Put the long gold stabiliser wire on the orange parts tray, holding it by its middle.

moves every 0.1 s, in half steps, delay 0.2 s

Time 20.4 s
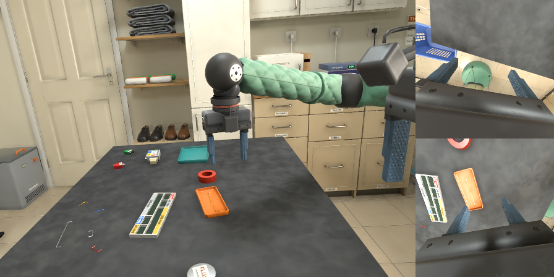C518 R507571419500600500598500521070e613541484 L552542312500600500494500600110e599504196

hold
hold
hold
hold
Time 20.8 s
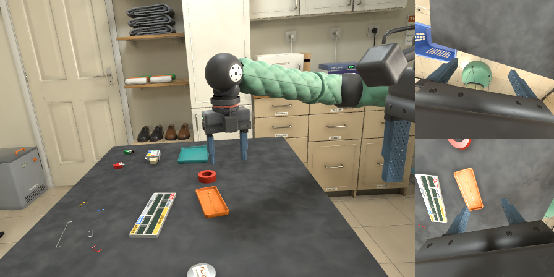C518 R507571418500600500598500521070e613542484 L552542312500600500494500600110e599504196

done
